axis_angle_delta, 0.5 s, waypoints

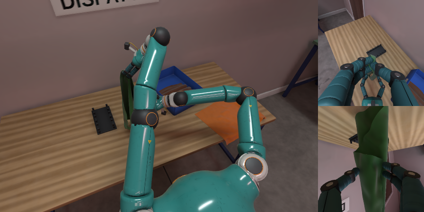R 578 63 237, 50 76 -41, -84 55 0, 52, tips 0 -35 146, 12 34 147, -12 34 147. L 584 102 458, 35 53 -78, 83 -55 0, 0, tips 0 6 145, 12 -2 146, -12 -3 147. Base. Camera -111 237 977, 64 -27 -72, -38 -93 1

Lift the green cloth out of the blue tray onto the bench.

right position: 0.0 0.0 0.0; thumb: 0.0 0.0 0.0; index: 0.0 0.0 0.0; middle: 0.0 0.0 0.0
left position: 0.0 0.0 0.0; thumb: 0.0 -1.1 -0.5; index: 0.0 0.8 -0.3; middle: 0.0 0.9 -0.4
base: 0.0 0.0 0.0
